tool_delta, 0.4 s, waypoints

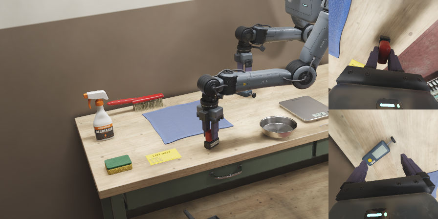R 337 731 1889, 0 100 0, 18 0 -98, 94. L 118 777 1395, 0 100 0, 71 0 -71, 30. Camera 843, -4 42 90, 100 8 0

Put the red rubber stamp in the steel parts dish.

R500500500500500500500 L535518441500500507495
